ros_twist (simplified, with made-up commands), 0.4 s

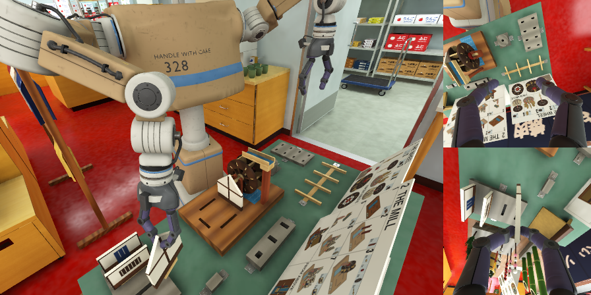R 467 -274 185, 15 -20 -97, 81 59 0, 2, tips 0 -9 145, 0 9 146. L 320 309 362, 0 0 -100, 0 100 0, 66, tips 0 42 146, 0 -41 146. Base. Camera 781 -279 597, -74 39 -55, 49 87 -4

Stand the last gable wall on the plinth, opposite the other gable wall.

right_twist: {linear: {x: -0.144, y: 0.175, z: 0.014}, angular: {x: 0.04, y: -0.03, z: 1.64}}
right_gripper: {position: 0.000}
right_thumb: {thumb_x: 0.000, thumb_y: 0.000, thumb_z: 0.000}
right_index: {index_x: 0.000, index_y: 0.000, index_z: 0.000}
left_twist: {linear: {x: -0.001, y: 0.000, z: 0.000}, angular: {x: 0.00, y: 0.00, z: 0.00}}
left_gripper: {position: 0.066}
left_thumb: {thumb_x: 0.000, thumb_y: 0.000, thumb_z: 0.000}
left_index: {index_x: 0.000, index_y: 0.000, index_z: 0.000}
cmd_vel: {linear: {x: 0.000, y: 0.000}, angular: {z: 0.000}}
